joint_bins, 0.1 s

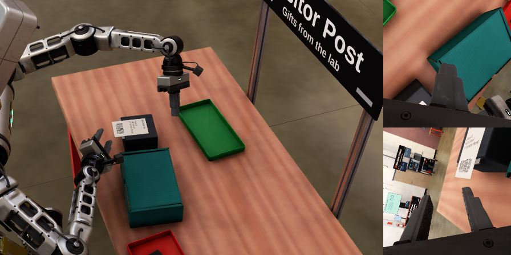R joints 59 42 -88 123 1 -10 117, 372 71 912, 29 95 -14, 49 -28 -82, 40. L joints 103 16 -96 44 -54 82 -15, 599 62 1010, 1 -50 -87, -69 -63 35, 0. Torso joints 334. Base. Camera 338 -1312 2239, 17 72 -68, 98 -17 6

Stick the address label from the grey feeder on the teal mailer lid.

106 115 142 131 120 105 140 93 128 128 128 127 128 128 128 0 127 128 128 128
